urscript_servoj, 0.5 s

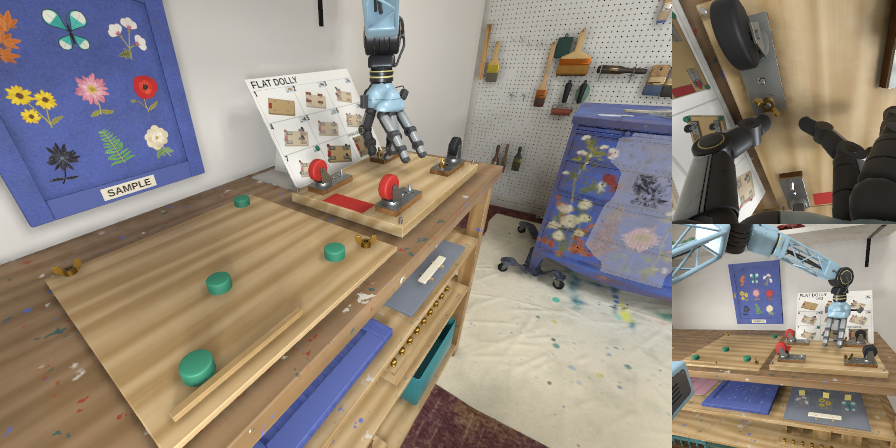R joints 17 64 -49 75 50 64 135, 661 -526 69, 0 -1 -100, -90 44 0, 38, tips 0 -30 176, 30 125 157, 0 31 178, -30 124 157. Torso joints 497. Base. Camera 357 304 321, 42 -77 -48, -89 -46 -4
servoj([0.2891, 1.1139, -0.8551, 1.3020, 0.8659, 1.1187, 2.3556])
rq_move(192)
set_thumb([0.000, -0.030, 0.176])
set_index([0.030, 0.125, 0.157])
set_middle([0.000, 0.031, 0.178])
set_ring([-0.030, 0.124, 0.157])
set_torso([0.497])
set_base([0.000, 0.000, 0.0000])

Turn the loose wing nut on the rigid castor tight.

servoj([0.3032, 1.1183, -0.8516, 1.2854, 0.8657, 1.1235, 2.3500])
rq_move(187)
set_thumb([0.000, -0.033, 0.176])
set_index([0.030, 0.125, 0.156])
set_base([0.000, 0.000, -0.0003])
